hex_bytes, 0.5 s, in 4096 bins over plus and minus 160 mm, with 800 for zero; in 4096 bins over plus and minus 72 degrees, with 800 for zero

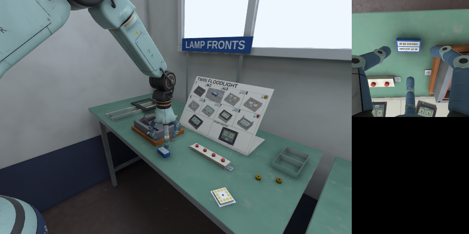R -50 379 610, 0 100 1, -18 -1 98, 80, tips 0 -48 146, 41 24 146, -41 24 146. Base. Camera 450, 0 41 91, 100 1 0

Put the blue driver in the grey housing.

7C67E0A348077F48226FB800800800800800800800800800800800800
